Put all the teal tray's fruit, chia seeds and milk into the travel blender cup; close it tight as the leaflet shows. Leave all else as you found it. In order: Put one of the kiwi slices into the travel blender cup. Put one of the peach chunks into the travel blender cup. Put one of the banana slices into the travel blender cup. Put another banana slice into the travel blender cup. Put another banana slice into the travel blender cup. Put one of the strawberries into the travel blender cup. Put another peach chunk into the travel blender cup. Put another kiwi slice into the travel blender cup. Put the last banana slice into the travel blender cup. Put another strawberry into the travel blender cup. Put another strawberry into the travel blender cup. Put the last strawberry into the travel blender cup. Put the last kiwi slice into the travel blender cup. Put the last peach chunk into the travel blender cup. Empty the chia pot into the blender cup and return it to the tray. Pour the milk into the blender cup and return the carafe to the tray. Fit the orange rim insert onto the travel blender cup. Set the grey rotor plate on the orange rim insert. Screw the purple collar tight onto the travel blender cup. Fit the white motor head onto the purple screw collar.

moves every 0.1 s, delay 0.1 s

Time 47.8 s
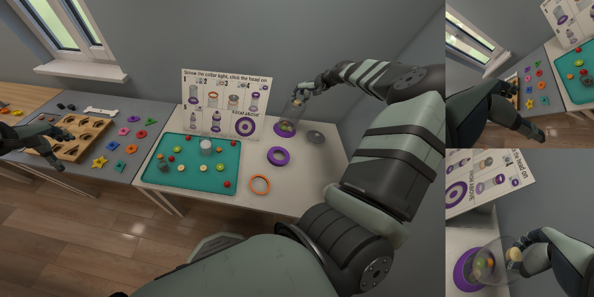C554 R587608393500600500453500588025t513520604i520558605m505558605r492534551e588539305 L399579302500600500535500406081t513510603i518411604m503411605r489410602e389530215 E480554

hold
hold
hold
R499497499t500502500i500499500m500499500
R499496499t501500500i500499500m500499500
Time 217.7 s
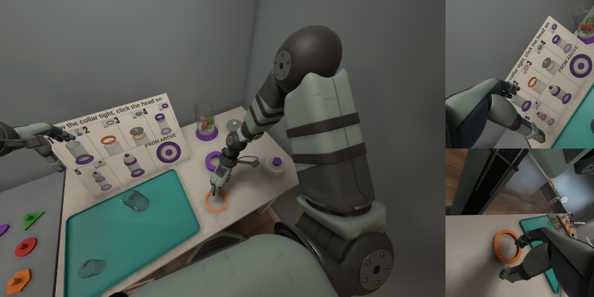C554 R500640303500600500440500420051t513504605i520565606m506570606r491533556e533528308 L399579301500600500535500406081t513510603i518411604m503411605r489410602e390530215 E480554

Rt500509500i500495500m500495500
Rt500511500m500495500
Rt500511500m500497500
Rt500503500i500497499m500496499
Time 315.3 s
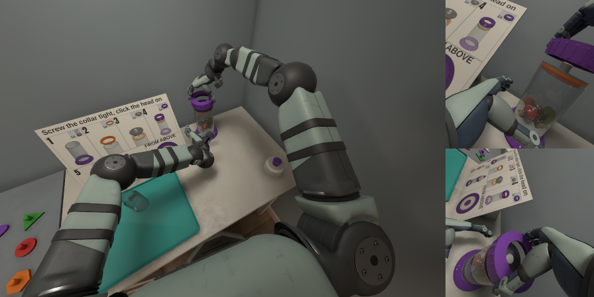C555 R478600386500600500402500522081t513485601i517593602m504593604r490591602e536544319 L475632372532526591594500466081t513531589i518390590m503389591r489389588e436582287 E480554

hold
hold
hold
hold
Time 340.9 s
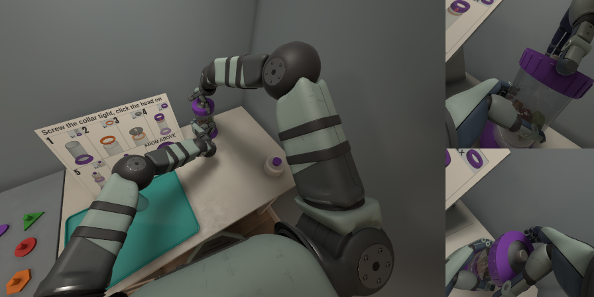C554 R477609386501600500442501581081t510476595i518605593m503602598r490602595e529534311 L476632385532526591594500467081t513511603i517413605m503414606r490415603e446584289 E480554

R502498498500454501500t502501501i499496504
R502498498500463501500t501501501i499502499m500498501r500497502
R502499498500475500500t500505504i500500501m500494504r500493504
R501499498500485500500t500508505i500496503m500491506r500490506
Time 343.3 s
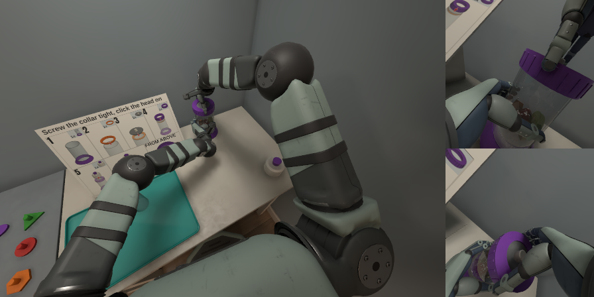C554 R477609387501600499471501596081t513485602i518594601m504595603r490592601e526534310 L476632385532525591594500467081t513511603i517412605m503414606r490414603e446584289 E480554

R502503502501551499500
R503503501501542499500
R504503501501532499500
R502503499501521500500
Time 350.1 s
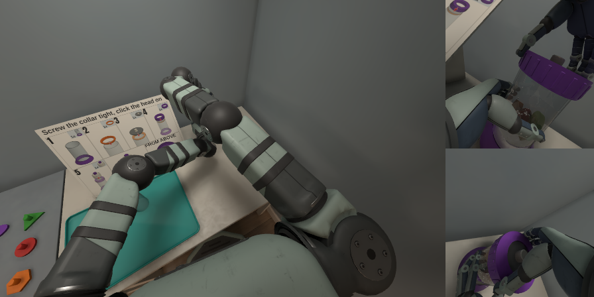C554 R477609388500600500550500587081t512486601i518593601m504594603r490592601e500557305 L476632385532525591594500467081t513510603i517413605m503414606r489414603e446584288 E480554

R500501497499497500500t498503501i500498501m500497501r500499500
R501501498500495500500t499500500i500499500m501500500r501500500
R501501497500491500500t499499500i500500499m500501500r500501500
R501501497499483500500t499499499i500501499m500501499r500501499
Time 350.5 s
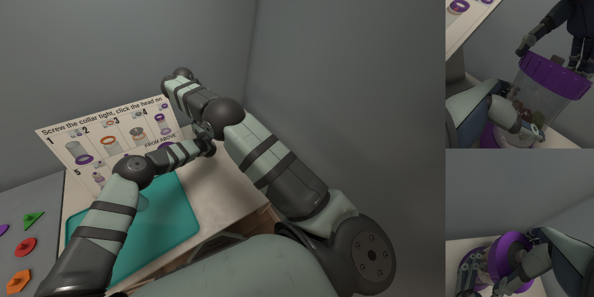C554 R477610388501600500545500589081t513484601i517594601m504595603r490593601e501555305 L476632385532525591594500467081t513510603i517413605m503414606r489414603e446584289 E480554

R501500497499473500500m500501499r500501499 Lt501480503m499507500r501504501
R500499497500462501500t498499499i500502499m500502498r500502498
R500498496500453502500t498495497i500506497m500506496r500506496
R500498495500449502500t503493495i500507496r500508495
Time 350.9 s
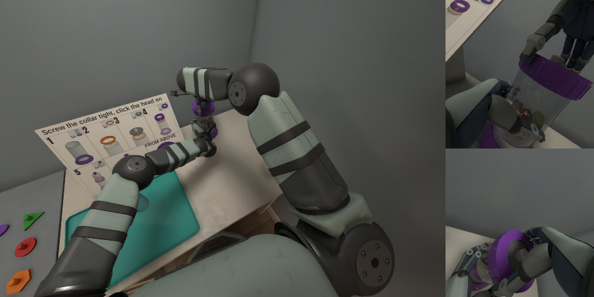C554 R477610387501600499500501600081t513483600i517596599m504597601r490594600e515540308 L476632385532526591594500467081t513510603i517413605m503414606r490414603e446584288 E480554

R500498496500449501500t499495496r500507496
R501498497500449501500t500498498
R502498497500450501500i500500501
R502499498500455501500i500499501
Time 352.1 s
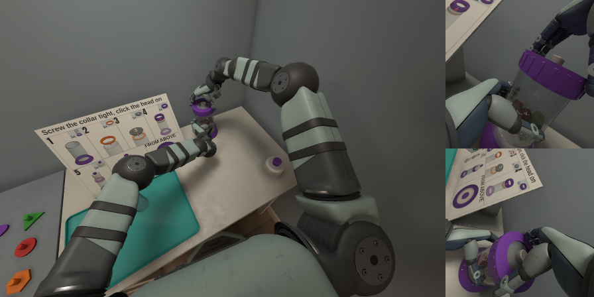C555 R478610386500600499405500530081t512483601i518596601m503595603r490593601e538545319 L476632385532526591594500467081t513510603i517412605m503414606r490414603e446584288 E480554

Rt502523505i499485504m500490502
Rt502523504i499483505m500487503r500495501
Rt501525504m500487503
Rt502532504i499480505m500485503 Lt501473503i500512502m500510500
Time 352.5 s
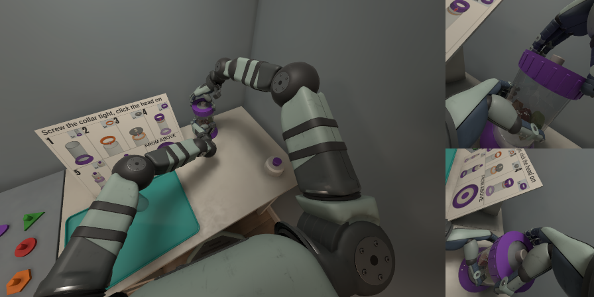C555 R478610386500600499405500530081t513487601i518593601m503594603r489592601e538545319 L476632385532526591594500467081t513510603i517412605m503414606r490414603e446584288 E480554

R500500498501503500500t502543501i498473505m501481502r501494502 L499499500t502456500i499522503m500516500r500507501
R499499499501506499500t502545501i498472505 L500499501t502452498i499524503m500517500
R499500499500510499500t502546500i498471505m501479502 L500499501t503445497i499529503m500522498r500508501
R498500498500514500500r501492502 L500499502r501508501
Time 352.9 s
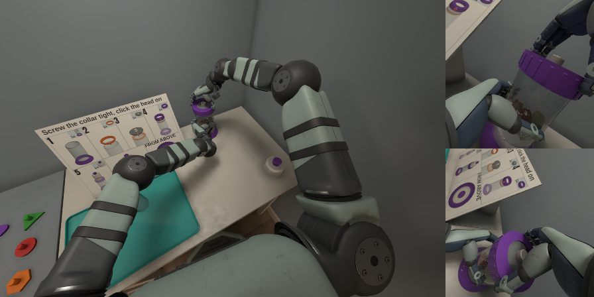C554 R478610386500600500407500536081t513488602i518593602m503594603r489592601e538544319 L476632386532526591594500467081t512509603i517414605m503414606r489414603e446584289 E480554

R498500498500521500500 L500499501
R498500498500525500500
R498501498500522500500
R498501498500518500500t500545499r502491502
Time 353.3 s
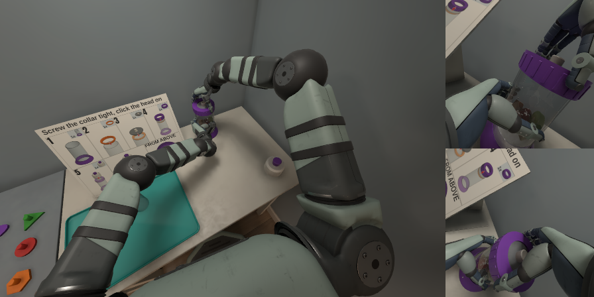C554 R478609386500600500422500563081t514488603i518594601m502595603r488593601e536538316 L476632386532525591594500467081t512509603i517414605m503415606r490415603e447584289 E480554

R499501498501516500500
R499501498501516500500
R499501498500516500500 Lt503444496i500531502m501520498r500506501
R499501498500516500500t499545499m502477502r503490502
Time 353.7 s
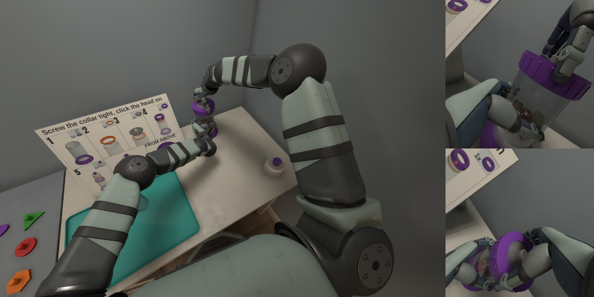C554 R477609387500600499439501579081t514488603i518594601m502595603r489593601e533535313 L476632386532525591594500467081t512509603i517414605m503415606r490415603e447584289 E480554

R499501498501516500500
R499501498501515500500
R499501498501515500500
R499502498501515500500t498544499
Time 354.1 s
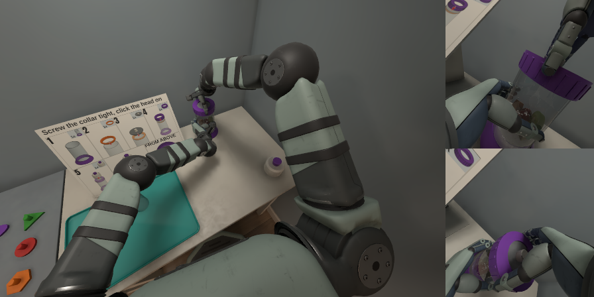C554 R477609387500600499459500591081t513488603i518594601m503595603r489593601e529534311 L476632386532525591594500467081t512509603i517414605m504415605r490415603e447584289 E480554

R499501498500515500500
R499501498500516500500
R499502498501516499500
R499502498501515499500
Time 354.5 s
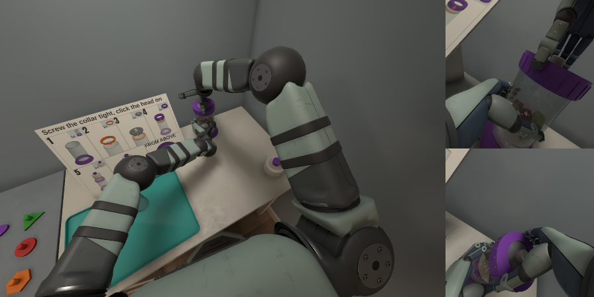C555 R477609387500600499481501598081t513488603i519594601m503595603r490593600e524535310 L477632386532525591594500467081t512509603i517414605m504415605r490415603e447584288 E480554

R499502498501515500500
R500502498500515500500
R500502498500515499500
R500502498501516499500t502549499i498466506m500474502r500493502
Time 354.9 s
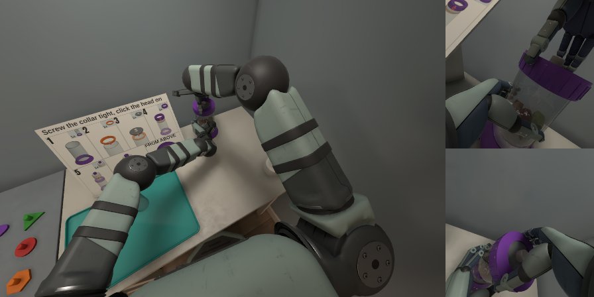C554 R477609388500600499503501600081t512488603i519594601m504595603r490593600e517538309 L477632386532525591594500467081t512509603i517414605m504415605r490415603e447584289 E480554

R500502498501516499500t502553498i498464506
R500502498500516500500
R500502498500515500500
R500502497500514499500
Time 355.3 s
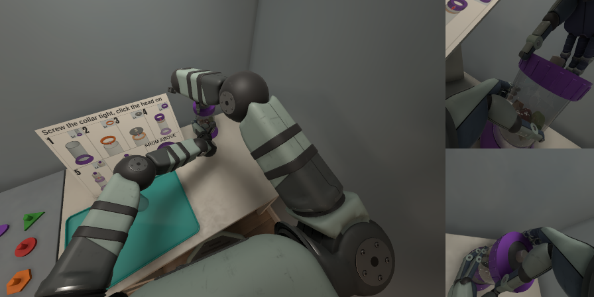C554 R477609388499600500525501597081t511488602i520593602m504595604r490593600e510543307 L477632386533525591594500466081t512509603i517414605m504415605r490415603e447584289 E480554

R500502496500509499500
hold
hold
hold
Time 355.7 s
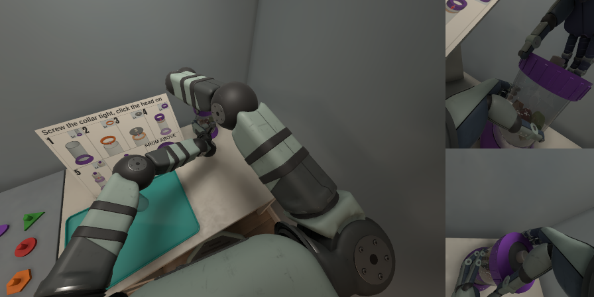C554 R476609388500600500533500594081t507488602i521593603m505595604r490594600e506548307 L477632386533525591594500466081t512509603i518414605m504415605r490415603e446584289 E480554

hold
hold
hold
hold
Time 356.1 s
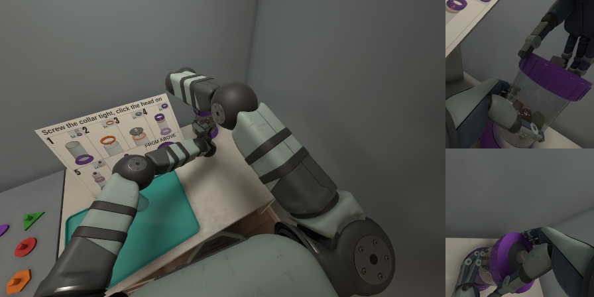C554 R476609388500600500533500594081t507487602i521593603m504595604r490594600e506548307 L477632386533525591594500466081t512509603i518414605m504415605r490415603e446584289 E480554

R502502496500507499500
R502503497500512499500
R502503497500514499500
R502502496500514500500
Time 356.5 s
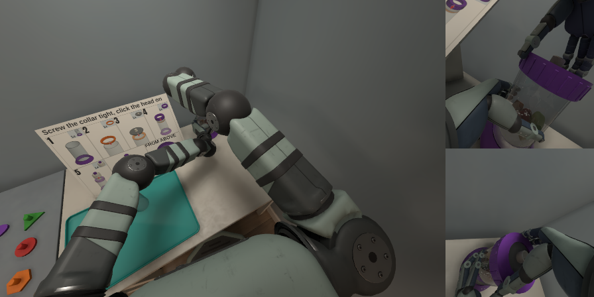C554 R477609389500600500542500591081t505487601i521592603m505594604r490594600e504552306 L477632386534525591594500465081t512510603i518415605m504415605r490415603e446584289 E480554

R502502495500512500500t508555500i496465505m498474501
R502502495500508499500
R502502494
hold
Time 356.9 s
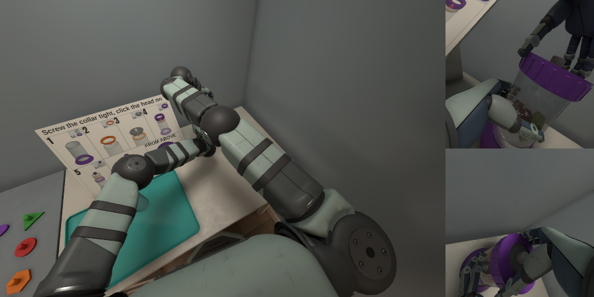C554 R476609389500600501551499586081t501487600i523591603m506594604r491594600e500560305 L477632386534525590593500465081t512510603i518415605m504415605r490415603e446583289 E480554

hold
hold
hold
hold
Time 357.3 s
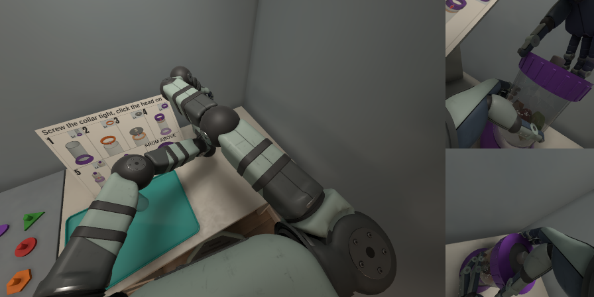C554 R476609389500600501551499586081t500487600i523591604m506594604r491594600e499560305 L477632386534525590594500465081t512510603i518415605m504415605r490415603e446583289 E480554

hold
hold
hold
hold
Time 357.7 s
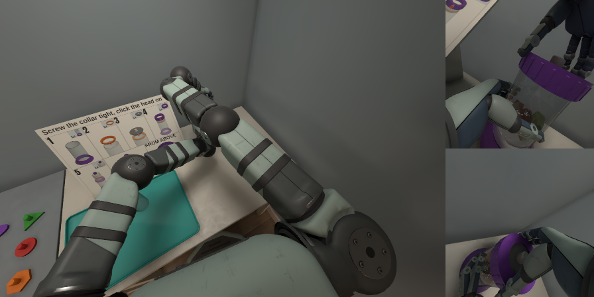C554 R476609389500600501551499586081t500487600i523591604m506594604r491594600e499560305 L477632386534525590594500465081t512510603i518415605m504415605r490415603e446583289 E480554

hold
hold
hold
hold
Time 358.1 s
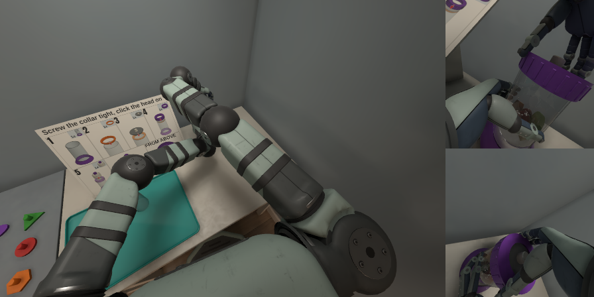C554 R476609389500600501551499586081t500487600i523591604m506594604r491594600e499560305 L477632386534525590594500465081t512510603i518415605m504415605r490415603e446583289 E480554

hold
hold
hold
hold
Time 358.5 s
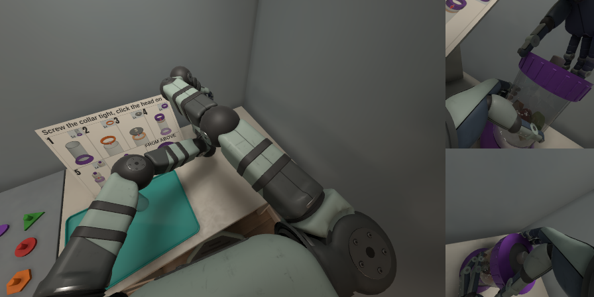C554 R476609389500600501551499586081t500487600i523591604m506594604r491594600e499560305 L477632386534525590594500465081t512510603i518415605m504415605r490415603e446583289 E480554

hold
hold
hold
hold
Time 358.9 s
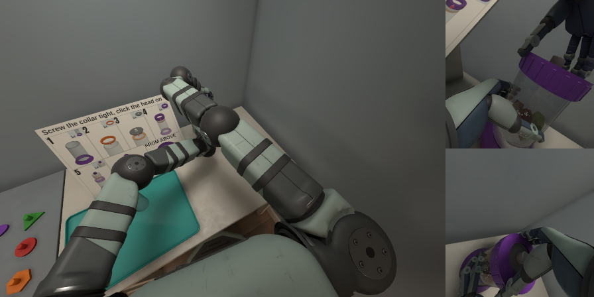C554 R476609389500600501551499586081t500487600i523591604m506594604r491594600e499560305 L477632386534525590594500465081t512510603i518415605m504415605r490415603e446583289 E480554

hold
hold
hold
hold
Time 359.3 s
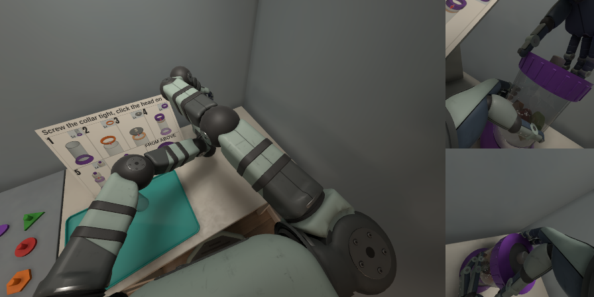C554 R476609389500600501551499586081t500487600i523591604m506594604r491594600e499560305 L477632386534525590594500465081t512510603i518415605m504415605r490415603e446583289 E480554

hold
hold
hold
hold
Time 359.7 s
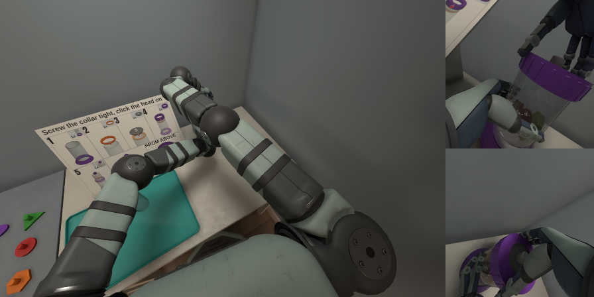C554 R476609389500600501551499586081t500487600i523591604m506594604r491594600e499560305 L477632386534525590594500465081t512510603i518415605m504415605r490415603e446583289 E480554

hold
hold
hold
hold
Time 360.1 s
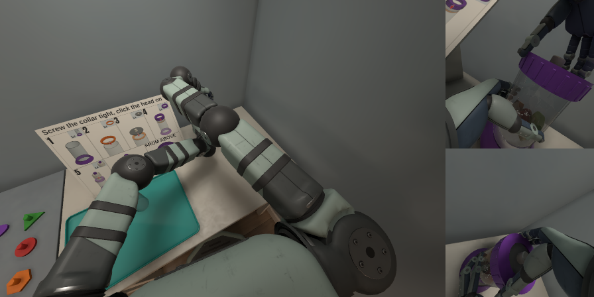C554 R476609389500600501551499586081t500487600i523591604m506594604r491594600e499560305 L477632386534525590594500465081t512510603i518415605m504415605r490415603e446583289 E480554

hold
hold
hold
hold
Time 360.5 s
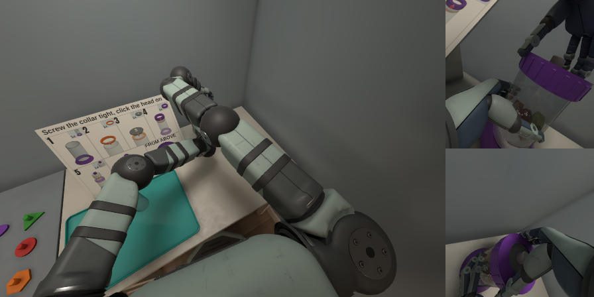C554 R476609389500600501551499586081t500487600i523591604m506594604r491594600e499560305 L477632386534525590594500465081t512510603i518415605m504415605r490415603e446583289 E480554

hold
hold
hold
hold
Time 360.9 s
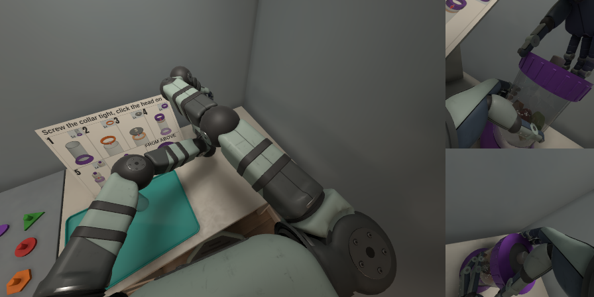C554 R476609389500600501551499586081t500487600i523591604m506594604r491594600e499560305 L477632386534525590594500465081t512510603i518415605m504415605r490415603e446583289 E480554

hold
hold
hold
hold
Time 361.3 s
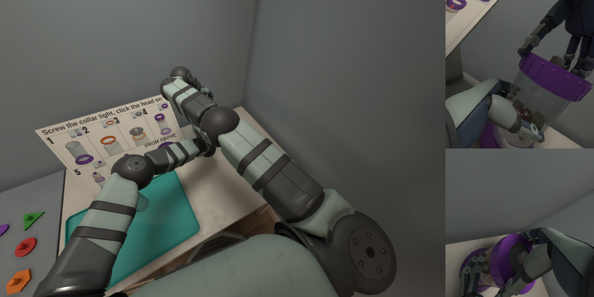C554 R476609389500600501551499586081t500487600i523591604m506594604r491594600e499560305 L477632386534525590594500465081t512510603i518415605m504415605r490415603e446583289 E480554

hold
hold
hold
hold
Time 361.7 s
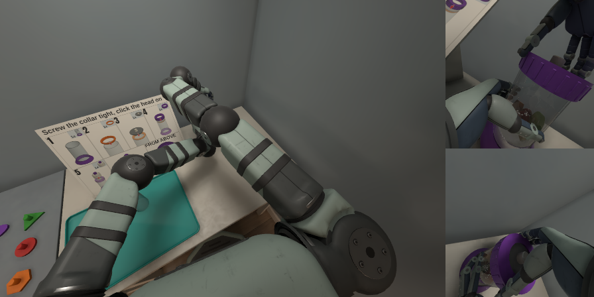C554 R476609389500600501551499586081t500487600i523591604m506594604r491594600e499560305 L477632386534525590594500465081t512510603i518415605m504415605r490415603e446583289 E480554

hold
hold
hold
hold
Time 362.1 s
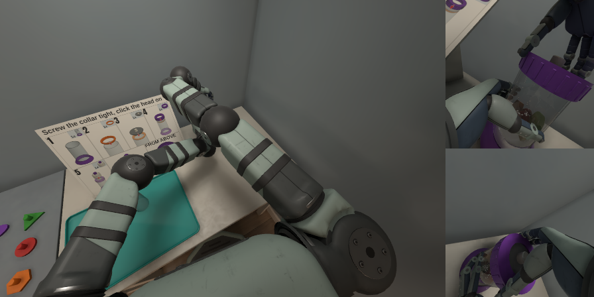C554 R476609389500600501551499586081t500487600i523591604m506594604r491594600e499560305 L477632386534525590594500465081t512510603i518415605m504415605r490415603e446583289 E480554

hold
R504504495499501500500t512554501m498476501
R505505495498498501500t511539505i495477504m498483501r499496501e503500503
R505505495498496500500t511512504i496497500m498498498r499503497e505495503
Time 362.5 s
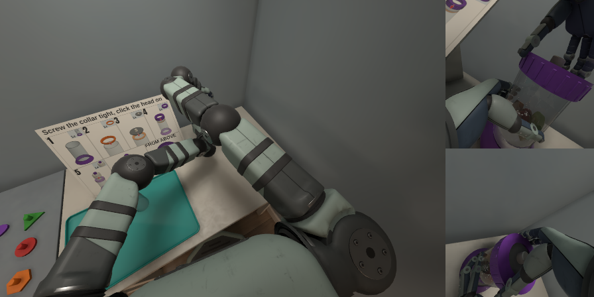C554 R476609389499600500549500587081t502486600i523591604m506594604r491594600e500560306 L477632386534525590594500465081t512510603i518415605m504415605r490415603e446583289 E480554

R504505495499494499500t510494497i497509494m498507494r499508495e507490503
R504505496499487500500t507491495i497510493m498508494r499509495
R503503497500478500500t504489493i496508494m497507495r499507496
R501499496500468500500t501493495m498504498r500503498
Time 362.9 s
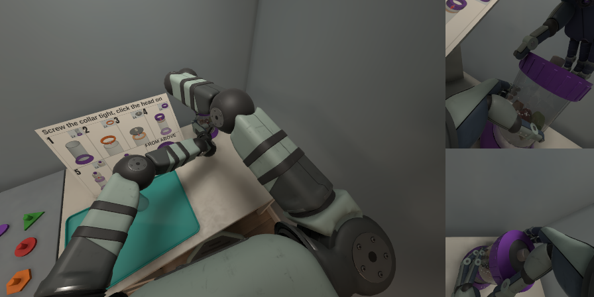C554 R478611388500600499533501594081t512480598i520599598m505600598r490601596e506552308 L477632386533525591594500466081t512509603i518415605m504415605r490415603e447584289 E480554

R499497495500461501500t501499499i498501500m499501500
R499497495500462502500i500499501r500499500
R499498496500467501500t501499500i500500501m500499501r500498501
R500499497500477501500t500502502i500497502m500496503r500495503
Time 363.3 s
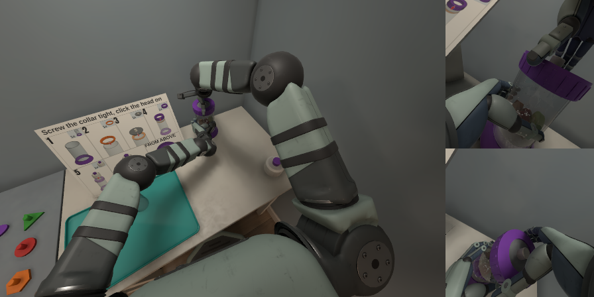C555 R477610387500600499478501598081t512477596i518602597m503602598r490602594e524537312 L476632386532525591594500467081t512509603i517414605m504415605r490415603e447584288 E480554

R500500498500486501500t500505504i500494504m500492505r500492505
Rt500509505i500490506m500489506r500490506
R500499498500500500500t500510505i500489506r500490505
Rt500509505i500500499m500501499r500502499
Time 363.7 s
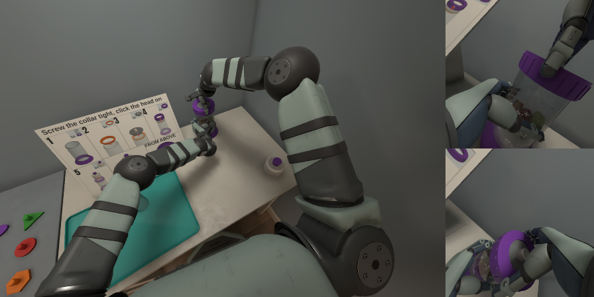C555 R477610387499600500461500592081t513482600i518597600m503596602r489595600e531536313 L476632386532525591594500467081t512509603i517414605m504415605r490415603e447584288 E480554

Rt500505503i500499500m500500499r500501499
R500501497t500503500i500491503m500494501r500499500
Rt501512502i499482506m500488503r500496501
Rt502521504i499478507m500485503r500495502
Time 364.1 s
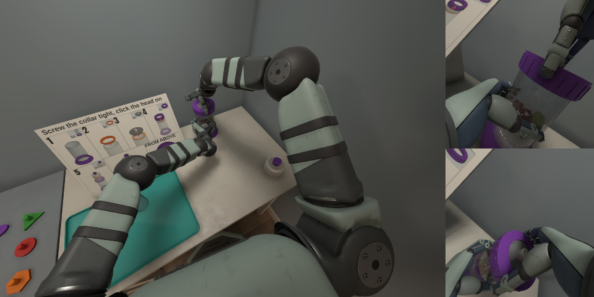C555 R477610387499600499461500592081t512485601i518596600m503596602r489595599e531536313 L476632386532525591594500467081t512509603i517414605m504415605r490415603e447584288 E480554

Rt502521504
Rt501522504i499480506m501487503
Rt501524504m501488503
Ri499479506m501487503
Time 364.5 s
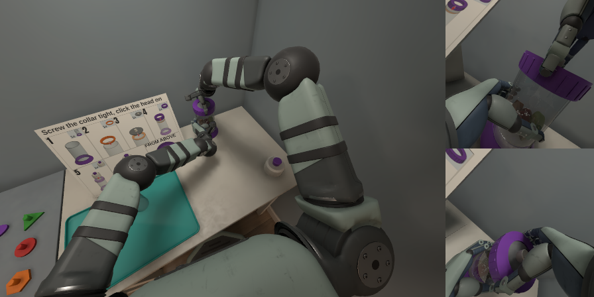C555 R477610387499600500461500592081t513487601i518594602m503594603r489593600e531536313 L477632386532525591594500467081t512509603i517414605m504415605r490415603e447584288 E480554

Rt501525504i499478506
hold
Rt500526503i499477506m501486502
hold
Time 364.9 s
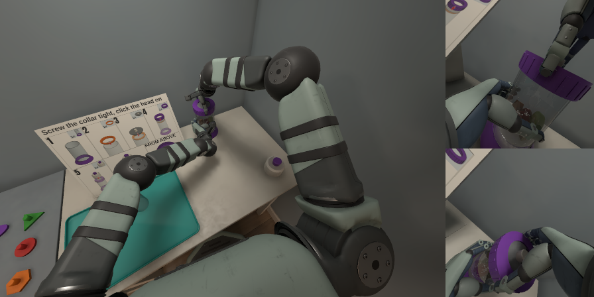C555 R477610387499600500461499592081t513488602i519595602m503594604r489593600e531536313 L476632386532525591594500467081t512509603i517414605m504415605r490415603e447584288 E480554

hold
hold
Rt500526503i498476507m500484503
hold
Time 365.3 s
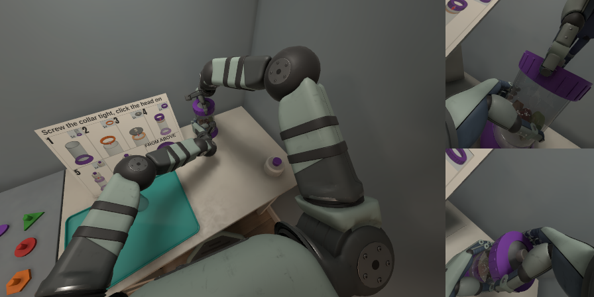C554 R477610387499600500461500592081t513488602i519595602m503595604r489593600e531536313 L476632386532525591594500467081t512509603i517414605m504415605r490415603e447584289 E480554

hold
hold
hold
hold
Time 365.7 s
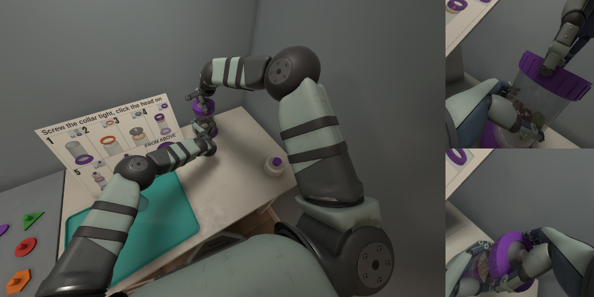C554 R477610387499600500461499592081t513488602i519596601m503595604r489593600e531536313 L476632386532525591594500467081t512509603i517414605m504415605r490415603e447584289 E480554

hold
hold
hold
hold
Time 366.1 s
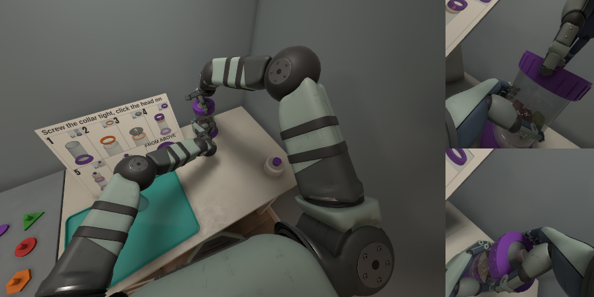C554 R477610387499600500461499592081t513488602i519596601m503595604r489593600e531536313 L476632386532525591594500467081t512509603i517414605m504415605r490415603e447584289 E480554

hold
hold
hold
hold
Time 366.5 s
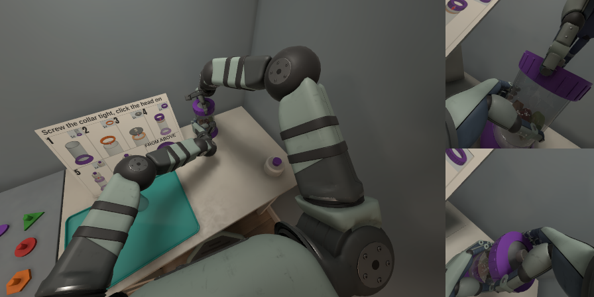C554 R477610387499600500461499592081t513488602i519596601m503595604r489593600e531536313 L476632386532525591594500467081t512509603i517414605m504415605r490415603e447584289 E480554

hold
hold
hold
hold
